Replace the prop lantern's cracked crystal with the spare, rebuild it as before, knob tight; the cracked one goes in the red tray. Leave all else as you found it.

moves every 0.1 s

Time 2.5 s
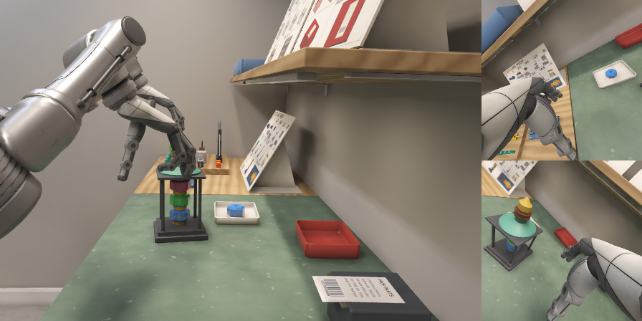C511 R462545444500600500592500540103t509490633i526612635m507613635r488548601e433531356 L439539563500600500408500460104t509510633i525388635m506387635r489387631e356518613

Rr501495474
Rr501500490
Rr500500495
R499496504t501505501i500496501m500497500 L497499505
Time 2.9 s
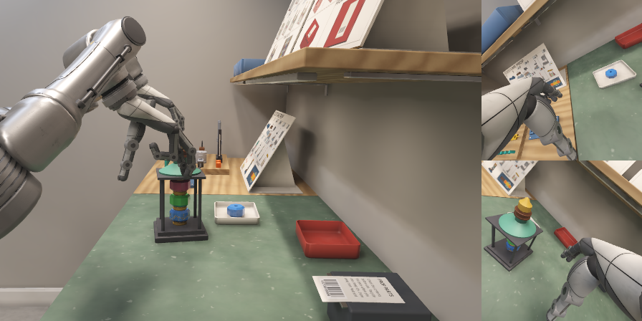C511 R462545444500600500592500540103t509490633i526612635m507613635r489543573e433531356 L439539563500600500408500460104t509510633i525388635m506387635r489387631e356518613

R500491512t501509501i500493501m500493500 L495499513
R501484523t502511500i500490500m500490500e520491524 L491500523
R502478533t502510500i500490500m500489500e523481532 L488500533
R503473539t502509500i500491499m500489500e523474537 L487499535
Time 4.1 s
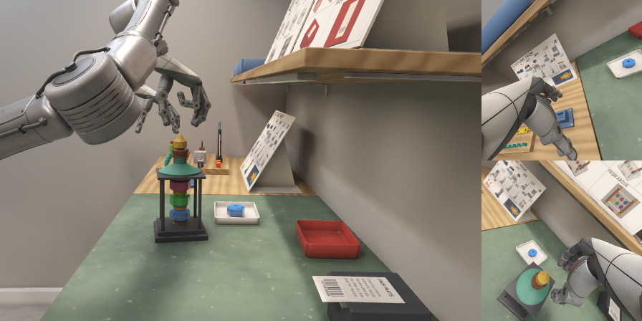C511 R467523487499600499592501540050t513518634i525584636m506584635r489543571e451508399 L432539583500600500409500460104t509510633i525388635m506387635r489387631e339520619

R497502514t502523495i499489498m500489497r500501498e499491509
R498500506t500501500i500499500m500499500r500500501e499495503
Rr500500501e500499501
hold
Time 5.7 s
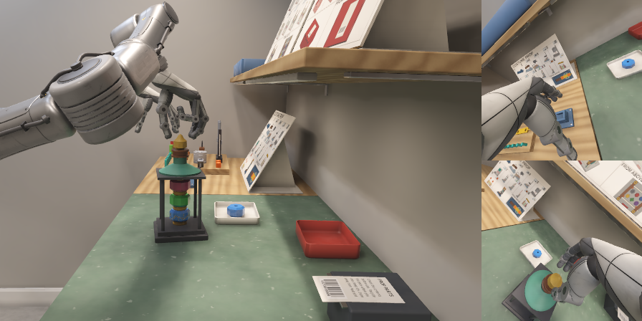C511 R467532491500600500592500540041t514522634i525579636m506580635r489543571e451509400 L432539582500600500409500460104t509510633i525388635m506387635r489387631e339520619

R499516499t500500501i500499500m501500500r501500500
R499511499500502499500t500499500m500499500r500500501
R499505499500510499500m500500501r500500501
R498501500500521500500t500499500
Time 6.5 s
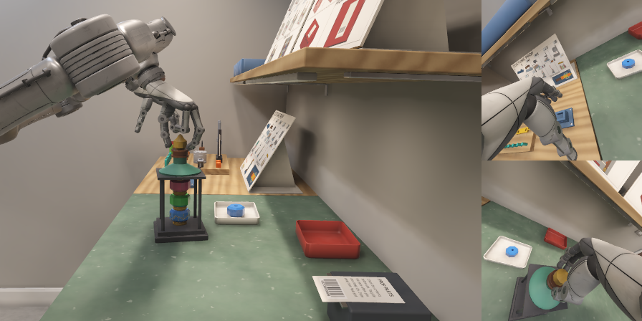C511 R466537492500600500594501467040t514522634i525579636m507579635r489543571e447493411 L432539582500600500409500460104t509510633i525388635m506387635r489387631e339520619

R500498499499549500500e476455545
R500498499499550500500e475462547
R500498499499550499500e475469547
R500497498499547499500t500502500i500498500m500498500e477476544
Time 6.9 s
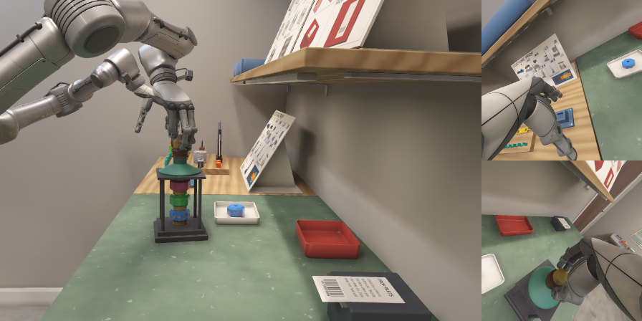C511 R466537492500600499547499412040t514522634i525579636m507579635r489543571e435476430 L432539583500600500409500460104t509510633i525388635m506387635r489387631e339520619

R499497498500537500500t501505500i500495500m500495500e482485535
R500498499500526500500i500495500m500495500e491495523
R500499499500515500500t501505500i500495500m500495500
Rt501504500i500495500m500495500
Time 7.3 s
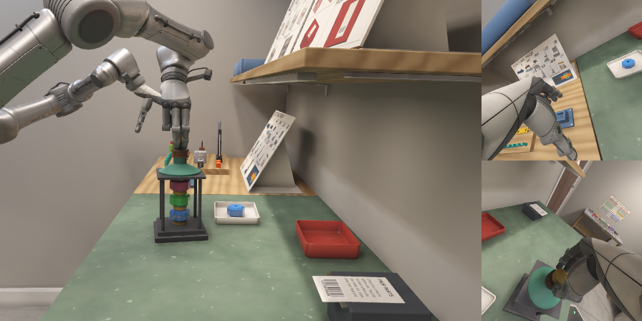C511 R467536492500600499515499401030t515528634i525573636m507574636r489543571e430472440 L432539582500600500409500460104t509510633i525388635m506387635r489387631e339520619

R499500498500501500500t501504500i500494500m500499500
Rt501504500i500499500
Rt500502499i500498499m500497499
Rt500507498i499495498m500494498r500500498
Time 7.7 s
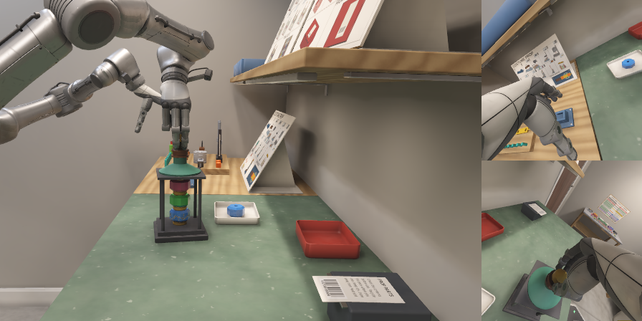C511 R467536492500600499514499401027t515530634i526572636m507573636r489543571e430472440 L432539582500600500409500460104t509510633i525388635m506387635r489387631e339520619

Rt501510497i499492498m500492497r500500497
Rt501510497r500500497
R499500499501494500500t501516496i499490498m500491497r500500497
R499499499501485500500t501518495i499490497m500490497r500500497
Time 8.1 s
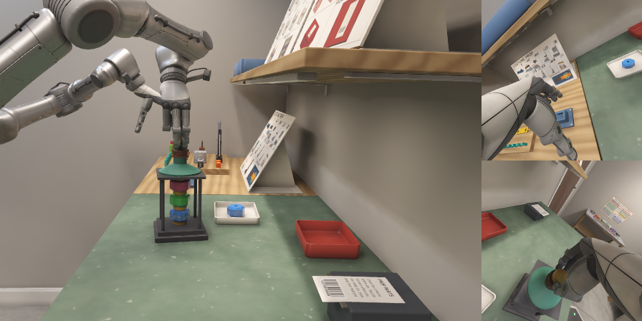C511 R467536492500600500521500402024t515531634i526571636m507572635r489543567e430472439 L432539582500600500409500460104t509510633i525388635m506387635r489387631e339520619

R498499499500473500500t501519494i498489496m500489496r500500497
R498499500500461500500t502521493i498488496r500500497
R498499499500453500500t502520494r500501497e494490469
R498499499501451500500t501520494r500501497
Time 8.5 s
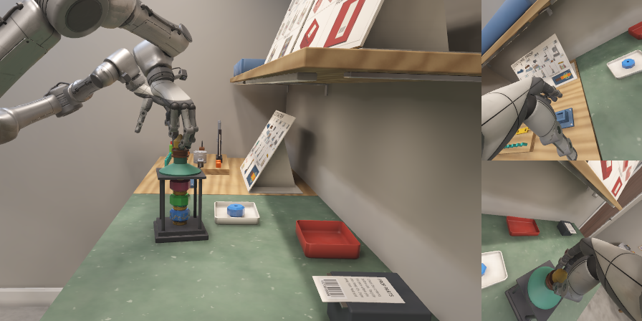C511 R466536492500600499572499430024t515531634i526571635m507572635r489544563e428468430 L432539582500600500408500460104t509510633i525388635m506387635r489387631e339520619

R498499499501452500500t501520494r500501497
R498499498501452500500t501520494i498488497m499489496r500501498
R498499498501451499500t501520494e503510451
R498499498501451499500t501520494r500502499
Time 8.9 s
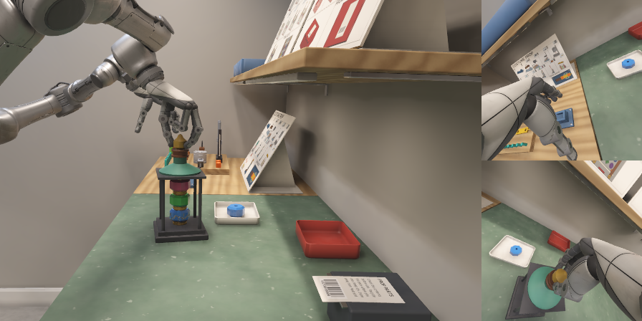C511 R466536492500600499599500485024t515531634i526571635m506572635r489545561e429470410 L432539582500600500408500460104t509510633i525388635m506387635r489387631e339520619

R498499498501451500500t501520494
R498499498501451501500t501520494e508528454
R499499497501451500500t501520493
R499499497501452500500t501520493
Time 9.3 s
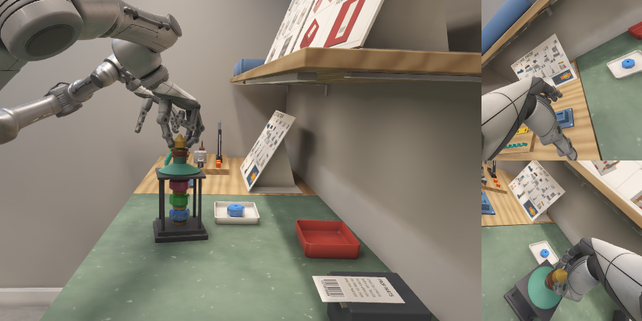C511 R466536491501600499578500562023t515532634i526571635m506572635r489547560e433480391 L432539582500600500409500460104t509510633i525388635m506387635r489387631e339520619

R499499497501457500500t501520494
R500499498501467500500t501520494
R500499498501480501500t500510497i499494498m500494498
R500499498501491501500t500501500i500501500m500500501
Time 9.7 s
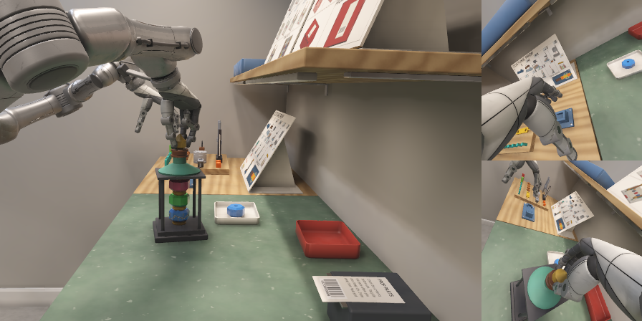C511 R466536491501600500546500589024t515531634i526571635m506572635r489547560e437491384 L432539582500600500409500460104t509510633i525388635m506387635r489387631e339520619

Rt500499500m500501500
R499499499500499500500
R499499499500505500500i500501500m500501499e498495503
R499499499500515500500t500499500e494486505
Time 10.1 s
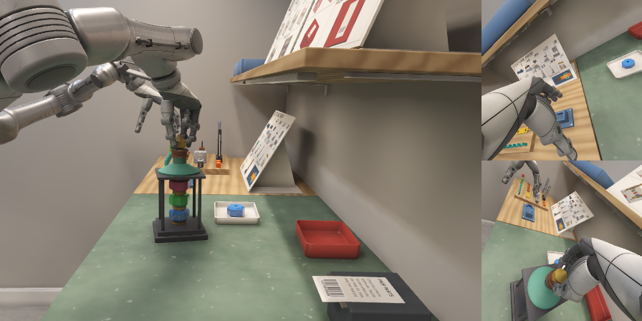C511 R466536491500600500551500586028t515530634i526574636m506574635r489547560e437491384 L432539582500600500408500460104t509510633i525388635m506387635r489387631e339520619

R499500500500529500500t499495500i500505500m500505500
R498500500500542500500t499494500i499506500r500498505
R498499501500549500500m500503500r500497507e489465534
R499498501500552500500i500501500r500497507
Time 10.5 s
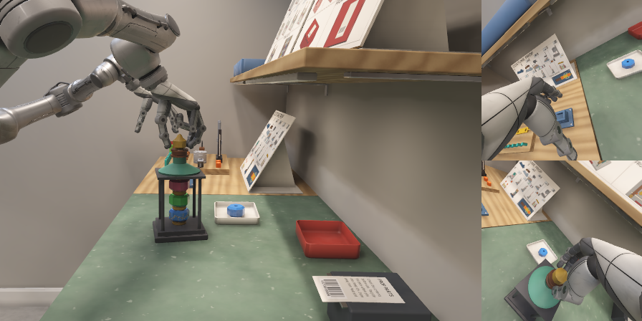C511 R466536491499600501591500541038t514524634i525580636m506578635r489544566e432479391 L432539582500600500409500460104t509510633i525388635m506387635r489387631e339520619

R499498501499552499500m501500500r500499506
R500499500498552499500e493473558
R500499500498552500500r500500503
R499499500499553500500
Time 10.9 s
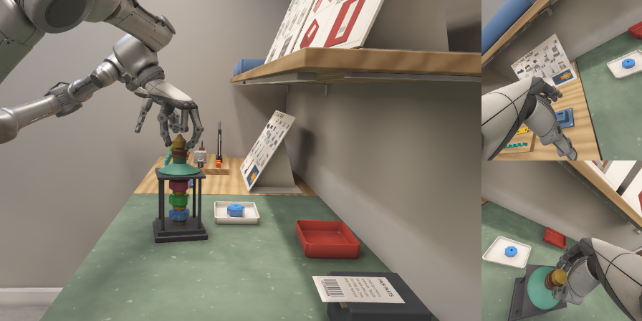C511 R466536491499600501593501465038t514524634i526579636m507578635r489543571e429468412 L432539582500600500409500460104t509510633i525388635m506387635r489387631e339520619

R499500500499553499500e499496556
R500500499498552500500
R499500499498551501500
R500500499499552501500e508514540
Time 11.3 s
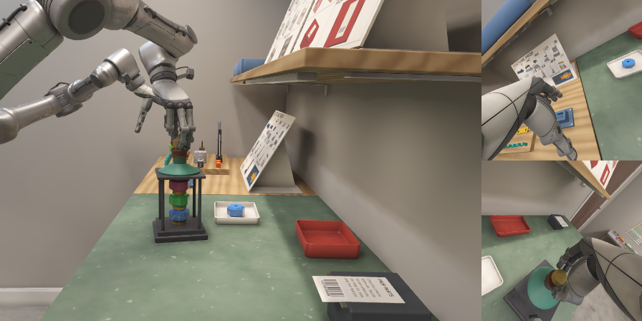C511 R466536492500600500542500409038t514524634i526579636m507578635r489543571e429469432 L432539583500600500409500460104t509510633i525388635m506387635r489387631e339520619

R500500498499552500500
R499500498500552500500e509517528
R499501498500552501500e501510527
R499500498500551501500e495504526
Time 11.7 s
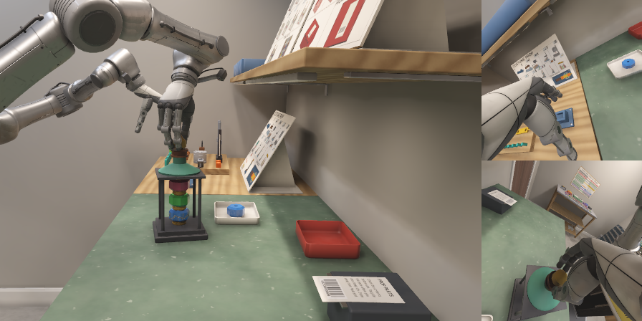C511 R466536491500600499466499406038t514524634i526578636m507578635r489543571e430473444 L432539582500600500409500460104t509510633i525388635m506387635r489387631e339520619

R499499499500545500500e496503519
R499499499501535500500e501504509
R500500498501522501500t500502501i500495500m500496500
R500500497501510501500t501504501i500494500m500495500
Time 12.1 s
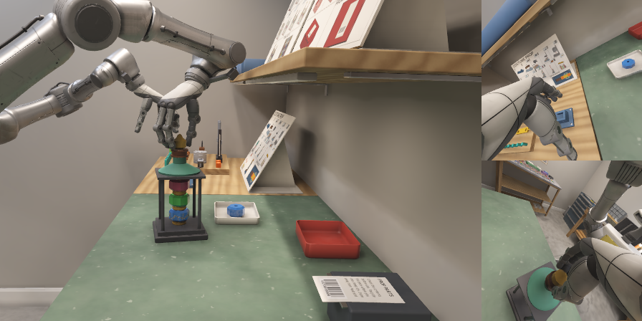C511 R466536491500600499429499430035t514524634i526576636m507576635r489543571e429474448 L432539582500600500409500460104t509510633i525388635m506387635r489387631e339520619

Ri500494500m500495500
Rt501506500i500494500m500495500
R499499499500500500500t500501500i500494500m500495500
R499499499i500494500m500495500
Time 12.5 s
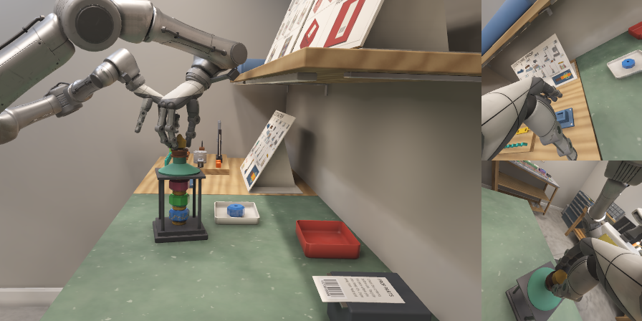C511 R466536491500600499428499431027t515527635i526569636m507571636r489543571e429474448 L432539582500600500409500460104t509510633i525388635m506387635r489387631e339520619

Rt501506499i499497499m500498499
Rt502516496i499494498m499495498r500500498
R499500499500498500500t503524493i498491496m499492496r500500497
R499499499500490500500t503526492i498488496m499490496r500500497
R499499499500478500500t502525492m500489496r500500497
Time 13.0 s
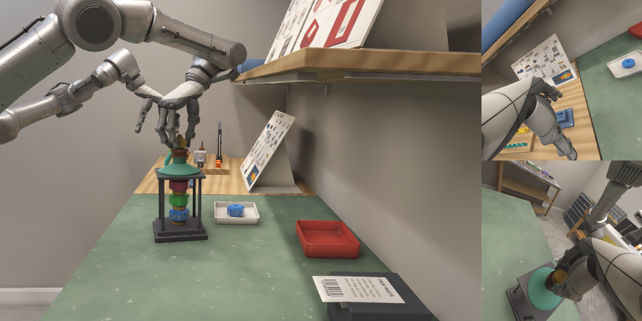C511 R466536491500600499432499426023t515530634i526569635m506570635r489543569e429474448 L432539583500600500409500460104t509510633i525388635m506387635r489387631e339520619

R499499499500464500500t502524493r500500497e500499499
R499499499500454500500t502524493r500500497
R500499499501449500500t502524493r500500497
R500499499500448499500t502524493r500501497
